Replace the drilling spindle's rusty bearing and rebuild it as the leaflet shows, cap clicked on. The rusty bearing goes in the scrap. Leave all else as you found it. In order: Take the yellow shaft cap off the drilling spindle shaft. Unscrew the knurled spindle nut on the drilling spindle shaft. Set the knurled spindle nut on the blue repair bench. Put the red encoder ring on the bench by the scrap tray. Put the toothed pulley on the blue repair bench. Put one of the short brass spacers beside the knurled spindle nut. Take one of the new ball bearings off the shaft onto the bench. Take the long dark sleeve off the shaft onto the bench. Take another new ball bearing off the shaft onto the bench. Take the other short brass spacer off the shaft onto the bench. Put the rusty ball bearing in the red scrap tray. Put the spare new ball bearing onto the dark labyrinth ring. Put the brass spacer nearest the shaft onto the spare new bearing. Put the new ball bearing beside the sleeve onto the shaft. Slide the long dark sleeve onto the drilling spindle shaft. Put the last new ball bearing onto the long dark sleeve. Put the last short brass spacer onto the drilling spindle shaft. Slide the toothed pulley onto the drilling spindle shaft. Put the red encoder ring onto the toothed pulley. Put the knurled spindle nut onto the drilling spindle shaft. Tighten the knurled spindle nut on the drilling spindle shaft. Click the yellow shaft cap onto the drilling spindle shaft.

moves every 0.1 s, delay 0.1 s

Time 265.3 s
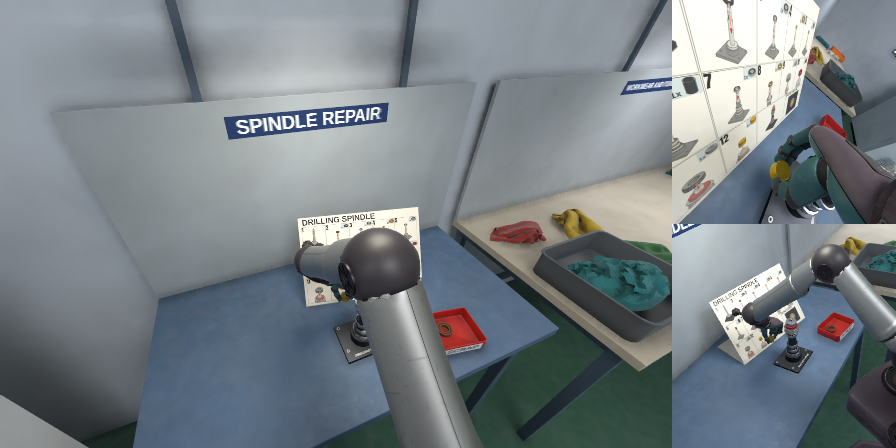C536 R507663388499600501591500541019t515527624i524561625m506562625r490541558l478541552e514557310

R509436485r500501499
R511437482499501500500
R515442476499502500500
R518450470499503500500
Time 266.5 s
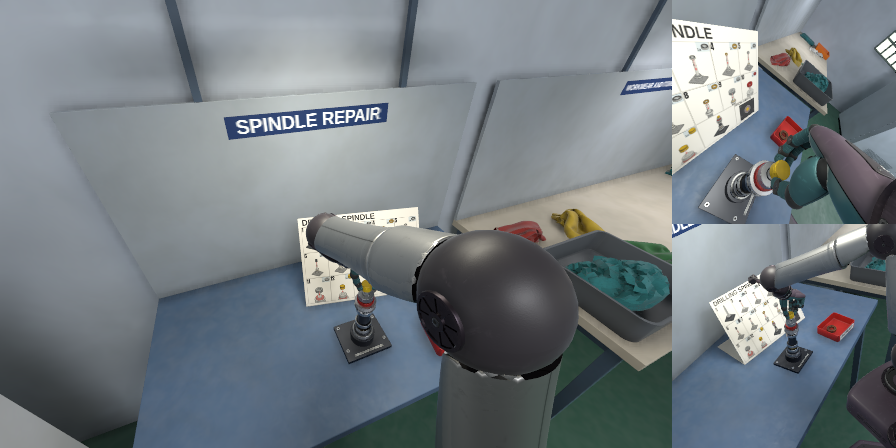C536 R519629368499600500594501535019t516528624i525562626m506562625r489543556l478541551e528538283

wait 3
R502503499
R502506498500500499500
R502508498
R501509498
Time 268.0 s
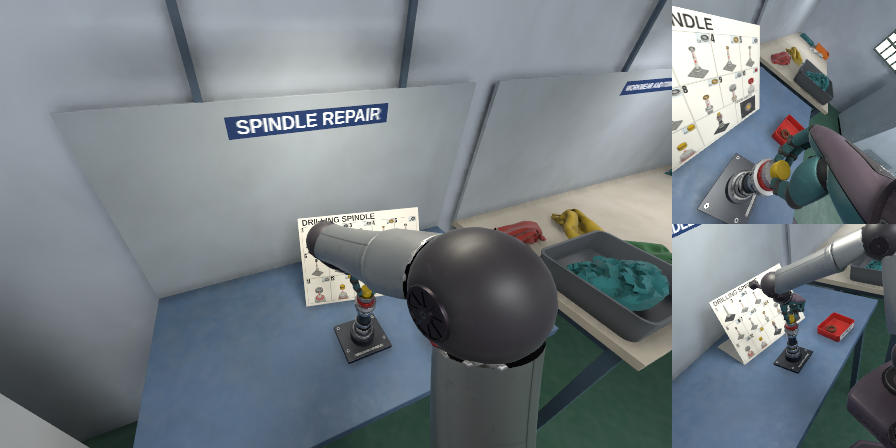C535 R520634368500600500594500535019t515527624i524561625m506562624r489543556l478541551e526539286

hold
Rm500490497
hold
R501505499
R501503499
R501501499
R501499499
R501497499
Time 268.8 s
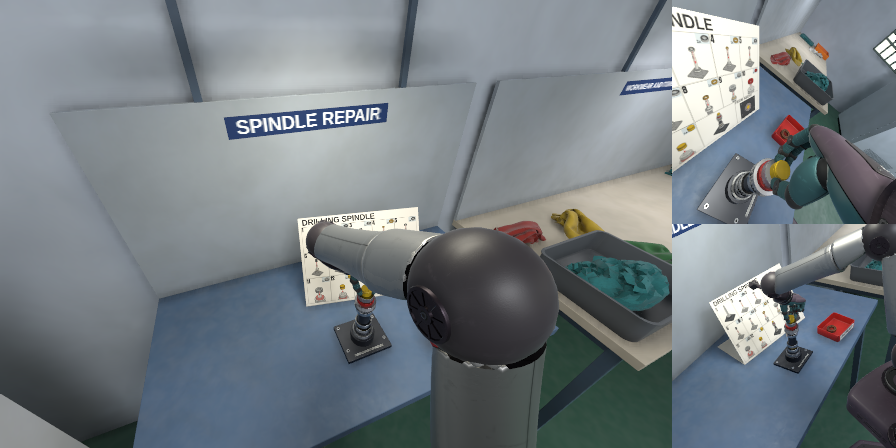C536 R520634368501600500594499535019t516527624i524561625m507562625r489543556l478541551e526539285

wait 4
Rt503519494i498489496m499492496
R501498499500499500500t501506499i499496499m500497499
Rt500499500i500501500m500501500
Rt500497500i500503500m500503500
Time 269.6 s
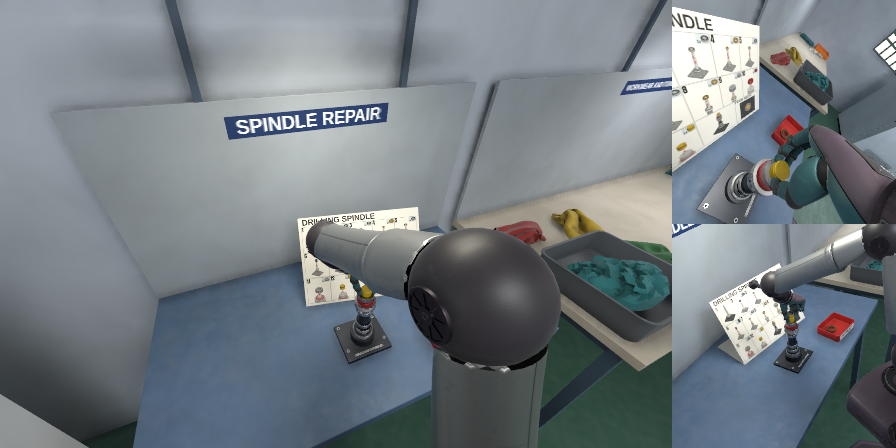C536 R520634368501600500594499535020t516527624i524561626m507562625r489543556l478541551e527539285

Rt500496500i500505500m500505500
R501497499t500485499i501517499m500518499r500499502l500500503
R500489498t500486500i499517500r500498506l500499503
R497480496t499492500i499512500m500512500r500499504l501498506
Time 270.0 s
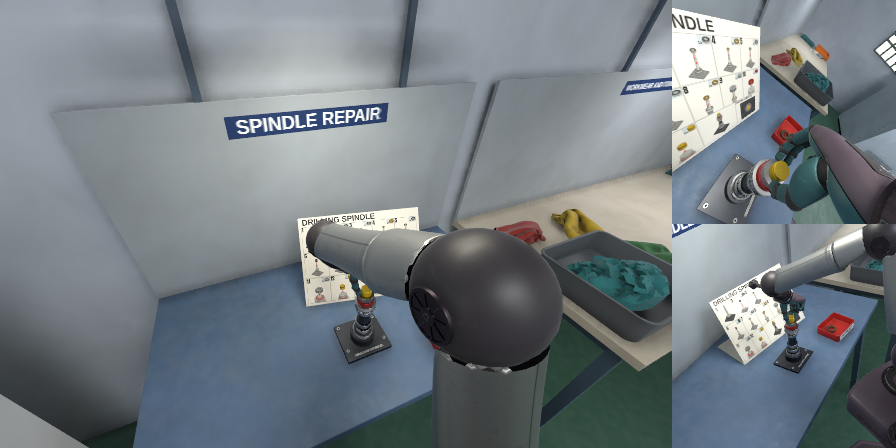C536 R520633368501600500593499536032t516521624i525568626m507569625r490543556l478541551e527538285

R486472490m500503500l501499504
R473471482r500500502l500500503
R460473475t500501500l500500502
R453479471r500500502
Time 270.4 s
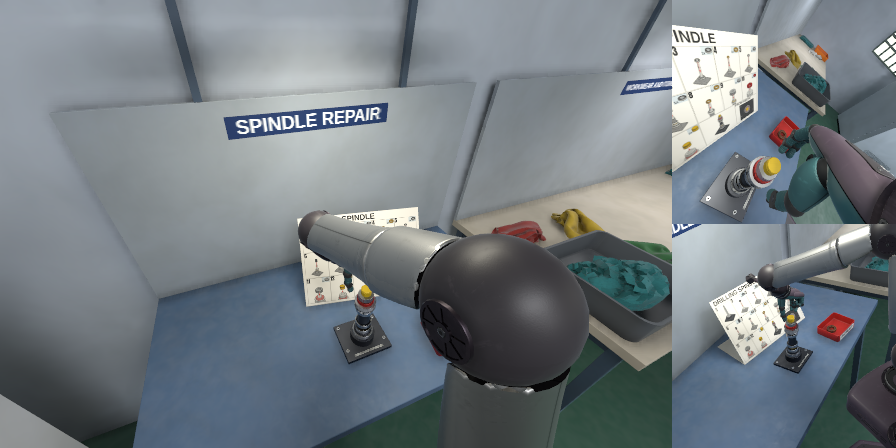C536 R515625365501600500593499536053t515513624i524580626m507581625r490541561l478540557e527537280

R453485471r500500502
R457491473r500500502l501500501
R467495478r500500502
R476498484l501500501
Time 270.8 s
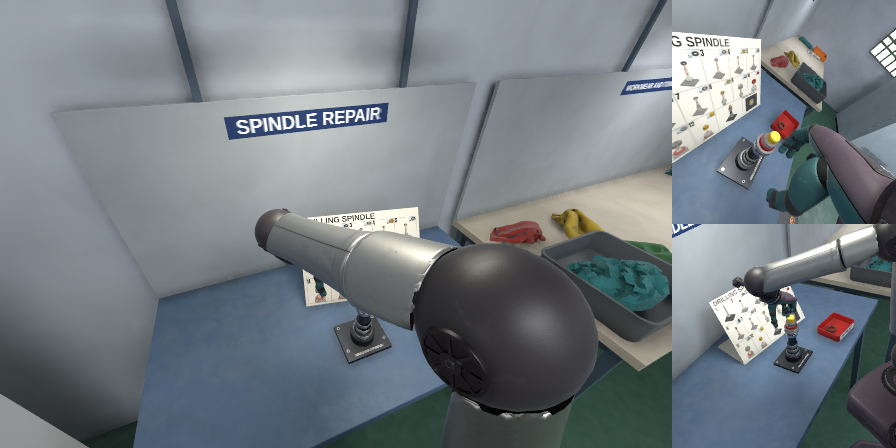C536 R499619355501600500593499536052t515513624i524580626m507581625r490541564l478540558e525537278

R487499491
Rr500499501
hold
hold
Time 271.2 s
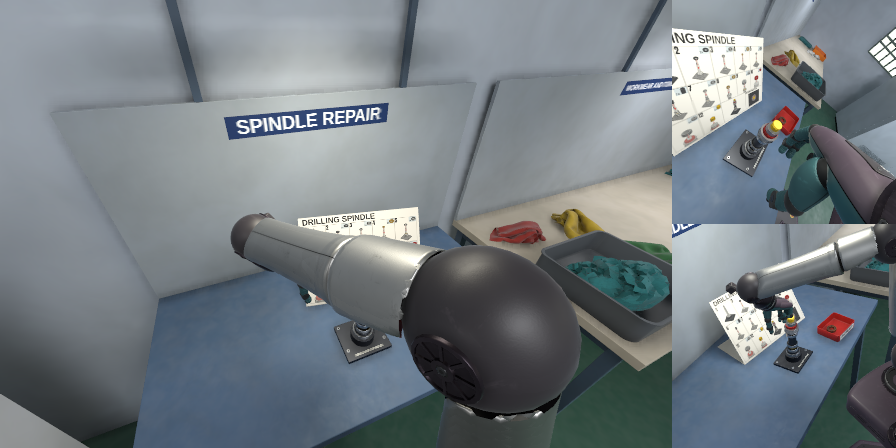C536 R492618351501600500593499536052t515513624i524580626m507581625r490541565l479540559e524537278

hold
hold
hold
hold
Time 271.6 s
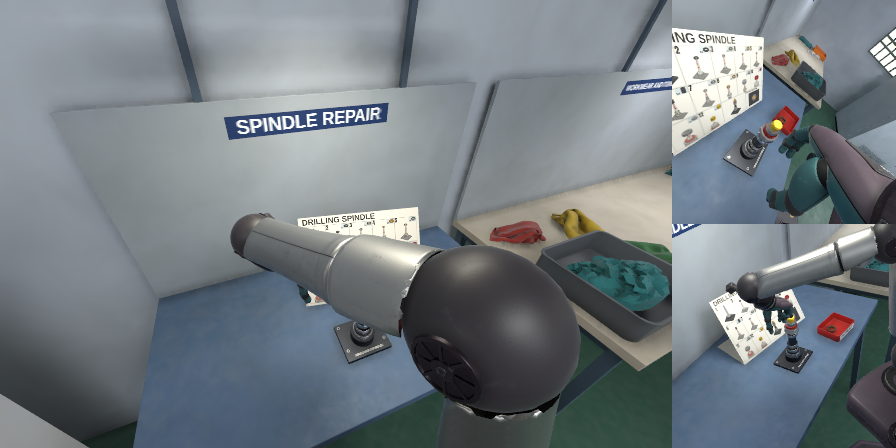C536 R492618351501600500593499536052t515513624i524580626m507581625r490540566l479540559e524537278

hold
hold
hold
hold
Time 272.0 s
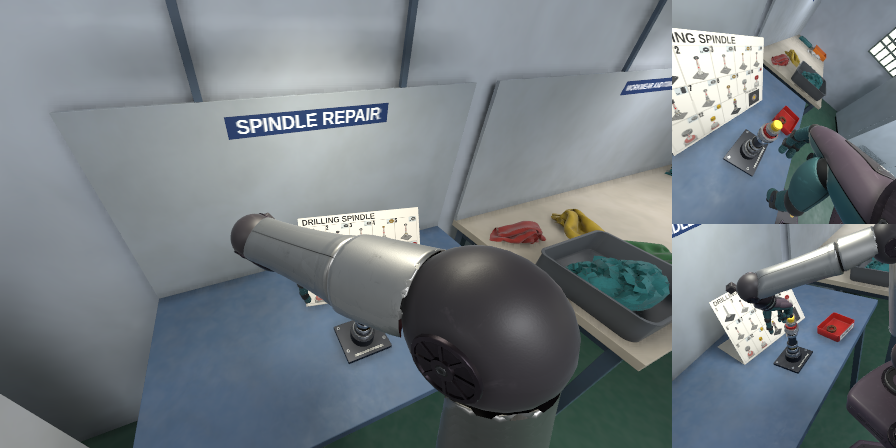C536 R492618351501600500593499536052t515513624i524580626m507581625r490540566l479540559e524537278

done
